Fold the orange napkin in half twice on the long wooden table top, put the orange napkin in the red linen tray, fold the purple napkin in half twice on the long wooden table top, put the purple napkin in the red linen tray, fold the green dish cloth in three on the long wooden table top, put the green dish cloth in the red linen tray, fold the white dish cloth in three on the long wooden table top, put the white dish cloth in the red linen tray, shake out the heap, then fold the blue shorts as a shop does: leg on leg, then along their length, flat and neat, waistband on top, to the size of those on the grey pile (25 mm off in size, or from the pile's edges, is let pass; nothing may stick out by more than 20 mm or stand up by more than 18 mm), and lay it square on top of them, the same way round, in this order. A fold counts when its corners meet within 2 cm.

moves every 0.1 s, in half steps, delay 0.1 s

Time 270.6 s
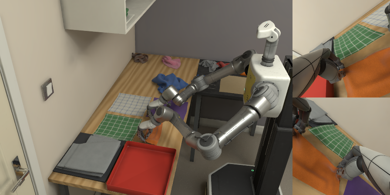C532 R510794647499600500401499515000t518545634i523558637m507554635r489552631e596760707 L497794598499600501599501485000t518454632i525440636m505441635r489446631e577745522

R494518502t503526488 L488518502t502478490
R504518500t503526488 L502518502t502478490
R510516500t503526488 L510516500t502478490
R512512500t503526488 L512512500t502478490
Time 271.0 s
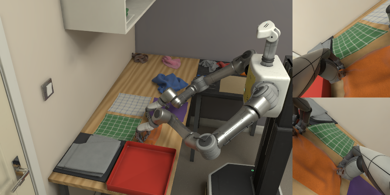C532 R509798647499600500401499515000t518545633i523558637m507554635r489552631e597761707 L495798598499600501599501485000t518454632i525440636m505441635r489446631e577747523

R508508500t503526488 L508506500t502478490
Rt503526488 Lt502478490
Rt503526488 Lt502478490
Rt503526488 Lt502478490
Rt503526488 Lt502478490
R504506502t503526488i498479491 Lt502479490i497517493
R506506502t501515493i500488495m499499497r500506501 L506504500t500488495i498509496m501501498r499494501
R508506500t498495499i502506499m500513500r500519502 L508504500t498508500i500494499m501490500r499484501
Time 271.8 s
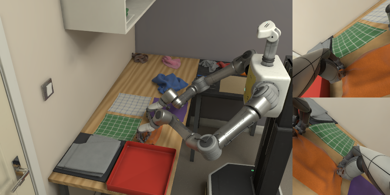C532 R510798647498600499401498515000t518545633i523558637m507555635r489552631e597762707 L496799598498600501599502485000t518454632i525440636m505441635r489446631e578747523

R510506500t497480501i501517500m500519500r500523501e500498502 L510504500t496521502i501485500m501482501r500480500
R512506500t496476501i500521499m500517500r500515499 L510502500t496525502i501482500m500482501
R510504502t497482501i500521499m500514500r500509498 L510502500t496522502i500482501m500487501r500489499
R510504502t498489500i500515498m500507500r500506499 L510504498t497516501i499494500m500495500
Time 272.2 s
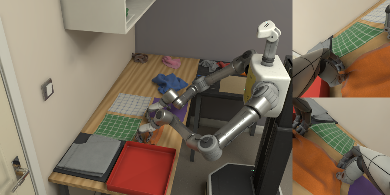C532 R511799647498600499401498515029t515528634i525574635m507573635r488574632e598762708 L498799598499600501599502485031t515471633i526424635m506423635r489426632e578747522

R510504500t499493501i500508499 L508504498t498512501i499500500m500500499
R510502500t499493501i500498501r500502500 L510504498t498510501m500502500r500499500
R510504500t500499500i500501501r500499500 L510504500
R510504500t501511499i500496501m500498500r500498500 L510504500t499505500
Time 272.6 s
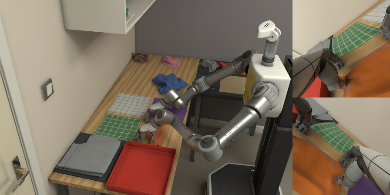C532 R512798647499600499401499515042t514523634i525583635m507578635r488579631e598763708 L499798597499600501599501485043t513481634i524421635m506422635r488421631e579747522

R510504500t502521496i499492499m499495499 L510504500t500502500
R508504500t502528492i499486497m499493498 L510504498t500501500
R508502502t501518495i499490498m500494499r500498500 L510504498t500499500
R508500502t499503500i500497500r500496500 L510504498
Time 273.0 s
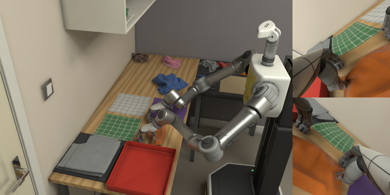C532 R514799646499600499401499515010t518546628i524572633m506573633r489577631e599763708 L500799597499600501599501485043t513481634i524422635m506422635r488421631e579748521

Rt497493504i501502501m500499501r500495500 Lt500500501
R504500500t497491504i501503501m500499501r500495500 Lt500500501
Rt498493503r500496500
Rt498495502i500502501
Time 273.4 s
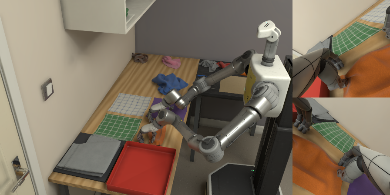C532 R515799646498600500401498516014t517541632i524573634m506570634r489571631e599764708 L501798597499600501599501485040t514478634i524422635m506422635r488421631e580748521

Rt499495502i500502501m500500501 Lt500501501
Rt499495501i500502501m500501501
R504502502t498488502i501507501m500507501r500507501
R506502500t496476502i501515501m500518501r500515501 Lt500501500
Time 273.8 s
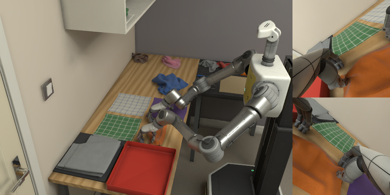C532 R515799646498600499401498515020t516537633i525576635m506571635r489571631e599763709 L501798597499600501599501485039t514477635i524422635m506422635r488421631e580748521

R508502500t495470501i500519500m500520501r500521501
R510504500t495472500m500520500
R510504500t496478498m500511499r500512499
R508504500t498484498m500505500 Lt500500499
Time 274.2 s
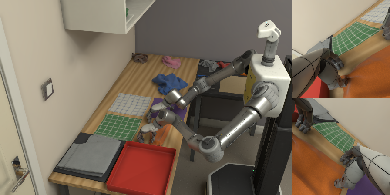C532 R516799646499600499401499516072t511507634i525595635m506595635r488592632e600764709 L501798597499600501599501485040t514477634i524422635m506422635r488421631e580748521

R508502500 Lt500499500
R508502500500500500500
R508502500t500503501m500498500
R508502500500500498500t501507501
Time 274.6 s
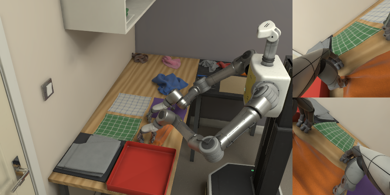C532 R517799646498600500401498516082t510498633i525595635m506598635r488596631e600765709 L501798597499600501599501485039t514477634i524422635m506422635r488421631e580748521

R508502502t501508501
R508502500t501507501m500497500
R508502500t501505501
R508502500t501505501m500497500
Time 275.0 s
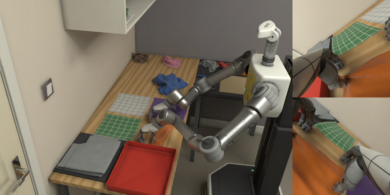C532 R519799646499600500401499516073t511506634i525595635m506595635r488596631e601765709 L501798597499600501599501485039t514477634i524422635m506422635r488421631e580748521

R508502500
R506502500m500501500
R504502500500500500500t500501500
hold
Rt500499500 Lt500499500
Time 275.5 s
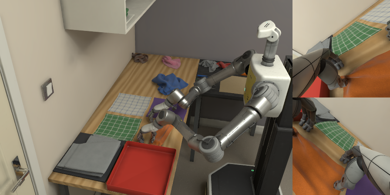C532 R520799646500600500401500516070t512509634i525595635m506595635r488596631e601765709 L501798597499600500599501485039t514477634i524422635m506422635r488421631e580748521

Rt500498500
R502498500t500501500i500498500m500498500r500498500 L502502500t500497500i500502500m500502500r500502500
R502486500t501504500i500494500m500494500r500495500 L502488500t501495500i500505500m500505500r500505500
R502470500t501508500i500491500m500491500r500491500 L502474500t501495500m500505500
R502460502500496502500t502510500i500490500m500490500r500490500 L502460500500504502500t501495500i500505500m500505500r500504500e488476494
R504458502500490504500t502510500i500489500m500489500r500489500e490480518 L502456502500510500500t501496500i500505500m500504500r500504500
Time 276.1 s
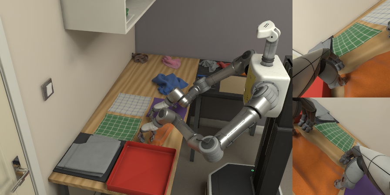C532 R520794645500600500401500514054t513516634i525586635m506586635r489587631e600764710 L501794597499600501599501484029t515472634i524427635m506427636r488426631e579745519

R504466506498482506500t502510500i500489500m500489500r500489500 L502462502500518500500t500499500i500501500m500501500r500505500
R502474510498474508500t500503500i500497500m500499500r500494500 L500468502500526502500t501491498i500504499m500503499r500507500
R502480514496472510500t501518496i499490498m500495499r500495500 L500476504502530502500t500499500i500501500m500501500r500501500
R502480518496470510500t500499500i500498500m500497500r500498500 L496478502502530502500t500496499i500502499m500502499
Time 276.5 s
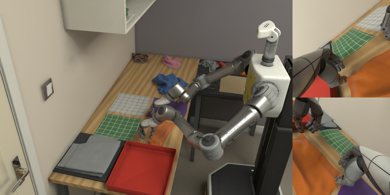C532 R520788647494600498400494498035t515527634i524576635m506579635r489577631e601761717 L501788597498600501594502467019t516466633i524431635m506431635r488433631e578739516

R502484520496470510500t500499500i501500500m500499500 L496480502502530502500t500490497i500506498m500504499
R502486522496472510500t500510498i500494499m500496499 L496482502500530502500t500502500i500500501m500499500
R502488522496472510500t500499500i500500501m500499500 L496486504502530500500m500499501
R500488522498470510500t500507499i499496500m500497500 L494486504502528500500t499507502
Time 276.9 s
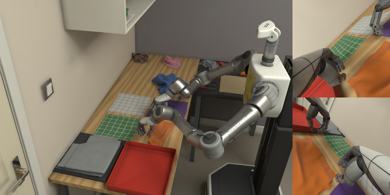C532 R520785651487599494404486477022t516534633i524571635m506574634r489576631e605759727 L500785598498600502585503447018t516466633i525432636m506431635r488430631e577734513

R500490522496470510500t499492502i500504501m500501501 L492486504502528502500i500499500
R498492522496472510500 L494488504502530502500
R498494520496472510500i501503500 L494490504502530502500
R498494516496472510500 L494492504502530502500
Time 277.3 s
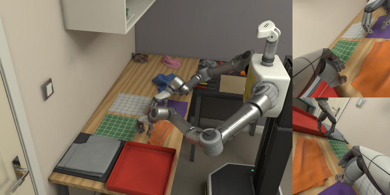C532 R519783655482598489412479457031t515527634i525574635m506574635r489576631e608755736 L498782599497600504571505430021t515468634i525431636m506431635r488430631e576729513

R496496512496472510500 L494490504502530502500
R496498510496470508500 L496490504502530500500
R496500508492470508500 L496492504502528500500
R494500506488472508500 L494492504502528500500
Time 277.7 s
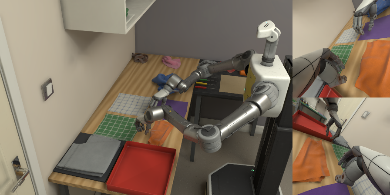C532 R517783656478596482425472440032t515526634i525575635m506575635r489576631e610749743 L496781599497600506554506416021t515468634i525431636m506431635r488430631e573724514

R492500504488474506500 L492490506504530500500
R490500506488474506500e482444520 L492490506504530500500
R490500504488472506500e474432518 L494494506502530502500
R490500506488472506500e468426510 L494492506502530502500
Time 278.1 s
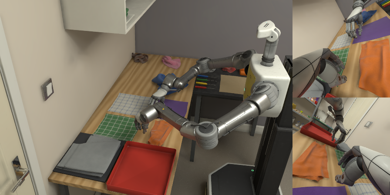C532 R515784657478593470440463429032t515526634i525575635m506575635r489576631e607739747 L494780601498600509534509406021t515468634i525431636m506431635r488430631e570723518

R486500510488474506500e468438500 L494492506502530500500
R484500510488474508500e474474486 L492492508504530500500
R486500504488472508500 L492496508502528500500
R486500500488472506500 L492494508502528500500
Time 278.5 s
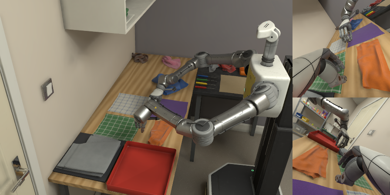C532 R511784658480588458457453423032t515526634i525575635m506575635r489576631e603734746 L492779602500599511513511401021t515468634i525431636m506431635r488430631e567724525

R486504502488472506500 L492496508502530500500
R486504504488472506500 L492496508502530502500
R486506504488474506500 L492496508502526502500
R488506502490476506500 L494496506502524500500
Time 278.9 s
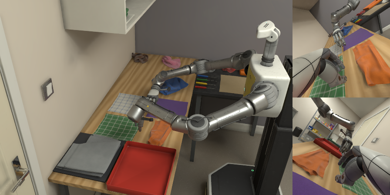C532 R508785658485583446476444421032t515526634i525575635m506575635r489576631e600744736 L490778604502599513492513401021t515468634i525431636m506431635r488430631e562724536

R492504502494482504500 L496496506502518500500
R494502502496488502500 L500496504500512500500
L502496502500506500500
hold
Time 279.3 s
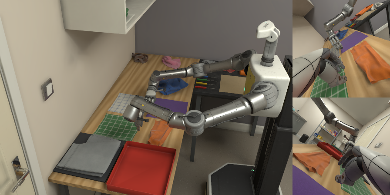C532 R506786659489580442485441421032t515526634i525575635m506575635r489576631e596745729 L489778605503599514482514403021t515468634i525431636m506431635r488430631e560723542

hold
hold
Rt500502500m500499500 Lm500499500
R504498498502504500500t501505500i500497500m500496500r500496500 L504498498498496500500t500501500i500499500r500499500
R506496496504510498500t501506500i500496500m500495500r500495500 L506498498498490500500
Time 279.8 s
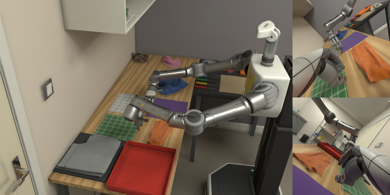C532 R506786659489581442484441421031t515527634i525575635m506574635r489575631e597745730 L489778605503599514482514403022t515468634i525431636m506430635r488430631e560723542

R510494496508516496500t501506500i500496500m500495500r500495500 L510498496498484500500m500499500e510500474
R512492494510520494500t501505500i500495500m500495500r500495500 L512498496498480500500e514500466
R514492492512524494500t501505500i500496500m500495500r500495500e510470538 L514500492498476500500e514502462
R512492492512526492500t501504500i500495500m500495500r500495500 L514502494498474500500
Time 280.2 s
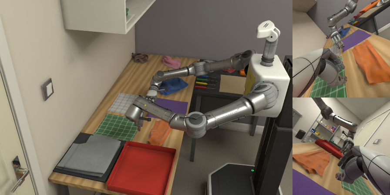C532 R508785658485585449472447420018t516535634i525569635m506567635r489569631e600742737 L490778604502599512495512401023t515469634i525430636m506429636r488429631e563723533

R512492492514526492500t501504500i500495500m500495500r500495500 L514502494498472500500
R514496490514526492500t501504500i500495500m500495500r500495500 L512502494498472500500
R512496492514528494500t501504500i500495500m500495500r500495500 L512502494498474500500
R512496492512528494500t501504500i500495500m500494500r500495500e488444512 L512502494498474500500
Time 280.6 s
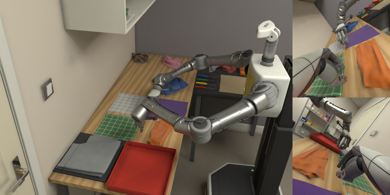C532 R510785656482590461453458422006t517540634i525563635m506561636r489562632e599728744 L492779603500599510515510402024t515469634i525430636m506429636r488429631e567723524

R514494490512526492500t501504500i500495500m500494500r500494500e500492504 L514504494498472500500
R516496486512526492500t501504500i500495500 L514502496498472500500
R512496488512528494500t500504499i499497499m500498499 L512502496496474500500
R508498490512528494500t502518493i498490496m500495497 L512504496496474500500
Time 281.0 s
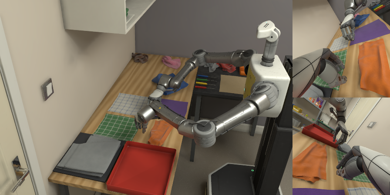C532 R512785655482595474437468430000t517544635i525557636m506555636r489556632e601732745 L495780602499600508534508406024t515469634i525430636m506429636r488429631e570722518

R508498492514528492500t504532484i496482492m499490495 L512504496498472500500e508498486
R508498490514528492500t503525488i497486494m499493496 L512504496498472500500e506496488
R506496492510528490500t501515494i498490496m500496498 L512504496498472500500
R506498492508528488500t501503499i499495498m501501501 L512506498498474500500
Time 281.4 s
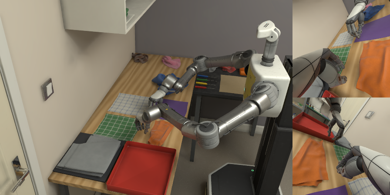C532 R513784653483598486422478442000t519550633i525558636m506551633r489556632e601739740 L497781600498600505553506415024t515469634i525430636m506429636r488429631e572721514

R506500494506528486500t500498500i500498499m501503501 L512504496498474500500
R508502492506526486500t500498500m500502501 L512504496498472500500
R506502492506526484500 L512504496498472498500
R506502492506526484500 L512506496500472498500
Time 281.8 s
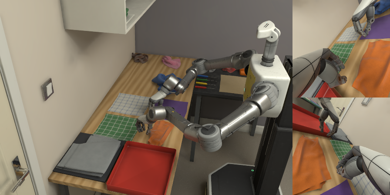C532 R515785652492599492410489458000t518547633i526558636m506552634r489556632e598741735 L499783599497600503569504428024t515469634i525430636m506429636r488429631e575725512

R506504492504526484500 L512506496500472500500
R506506492504526486500 L512506496498474500500
R506506492506528486500m500502501 L512506498498474500500
R506508494506528484500 L512510498498472498500
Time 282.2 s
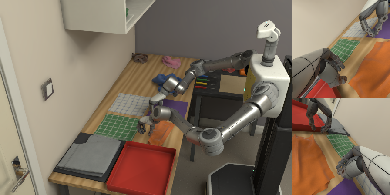C532 R516786650502600495403501477000t518547633i526558635m506552634r489556632e594742729 L501784598498600502582503443024t515469634i525430636m506429636r488429631e577730512

R504512492506526484500e478494464 L510512500498472498500
R502514494506526484500 L508512498498474498500
R502514494506526486500 L506514500498474500500
R504516494504526486500 L506518500498474500500
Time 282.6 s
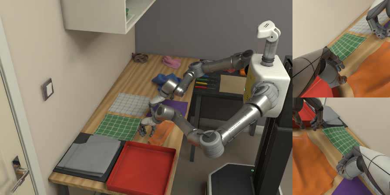C532 R517789649513599498401513497000t518547633i526558635m506553634r489556632e590741721 L502787597499600501592502461024t515469634i525430636m506429636r488429631e577735514

R502522496502522486500 L506528500498482500500
R502528496502518488500 L504536502498492500500
R502534496502514492500 L502538502
R502534498500508496500 L502530502500500500500
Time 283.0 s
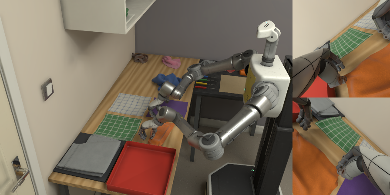C532 R517795648523597496403523512000t518547633i526558635m506553634r489556632e588744715 L503794597499600500596501471024t515469634i525430636m506429636r488429631e578740516

R502520500500504498500 L502516502
R502506502m500501500r500496500
Rt503516493i497490496m500496498 L502500500
Rt507531484i496482491m499491495
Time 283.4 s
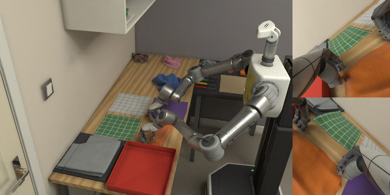C532 R517798647524597496404524515000t518546633i525557635m506553634r489554632e588745714 L503797598499600501596501471024t515469634i525430636m506429636r488429631e579742517

Rt508538477i495477488m499489494
hold
Rt505537478i499474487
Rt504535479i496474487
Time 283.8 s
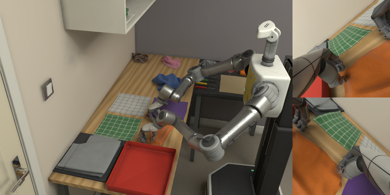C532 R517798647524597496404524515000t519551632i524558636m506546631r489552632e588745714 L503797597499600501596501471024t515469634i525430636m506429636r488429631e579742517

Rt504534479
Rt504534479 L502496502500500498500
Rt504533479 L502496502498500494500
Rt504533479 L502496500496498490500
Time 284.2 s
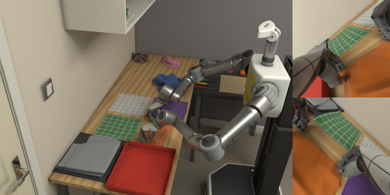C532 R517798648524597496404524515000t519553631i526558636m506545630r489552632e588745714 L503797598500600500596500471024t515469634i525430636m506429636r488429631e578741517

Rt504533479 L502496500496500488500e480480514
Rt504533479 L502496500496500484500
Rt504533479 L504496500494500482500
Rt504533479 L510494500496500484500
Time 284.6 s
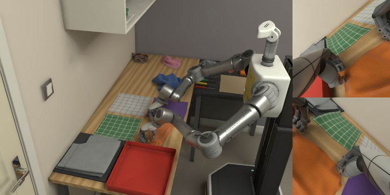C532 R517798648524597496404524515000t519553631i526558636m506545630r489552632e588745714 L503797597511599497595489472024t515469634i525430636m506429636r488429631e575737519

Rt504533479 L514494498496500490500
Rt504533479 L518494494
Rt504533479 L524496494
Rt504533479 L524494494
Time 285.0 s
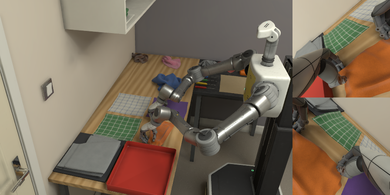C532 R517798648524597496404524515000t519553631i526558636m506545630r489552632e588745714 L507796596517598495594483472024t515469634i525430636m506429636r488429631e575736518

Rt504533479 L524492496
Rt504533479 L522494496
Rt504533479 L520496496500500498500
Rt504533479 L516498496
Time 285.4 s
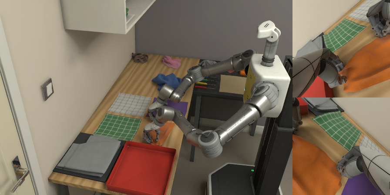C532 R517798648524597496404524515000t519553631i526558636m506545630r489552632e588745714 L511795595516599495594483472024t515469634i525430636m506429636r488429631e577736515

Rt504533479 L514498498
Rt504533479
Rt504533479 L504498500
Rt504533479
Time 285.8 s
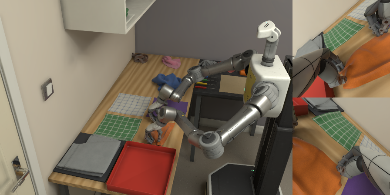C532 R517798648524597496404524515000t519553631i526558636m506545630r489552632e588745714 L513795594517598495594482472024t515469634i525430636m506429636r488429631e577736514

Rt504533479
Rt504533479
Rt504533479 L504498500
Rt504533479 L508498500
Rt504533479 L512498498
Rt504533479 L512500498
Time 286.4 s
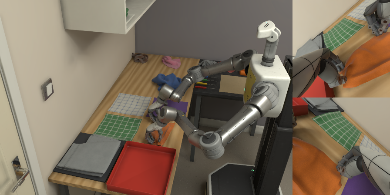C532 R517798648524597496404524515000t519553631i526558636m506545630r489552632e588745714 L515795594517598495594482472024t515469634i525430636m506429636r488429631e578736513

Rt504533479 L512500498500500504500
Rt504533479 L510502498502500512500
Rt504533479 L510504498504500516500
Rt504533479 L508506498506500518500
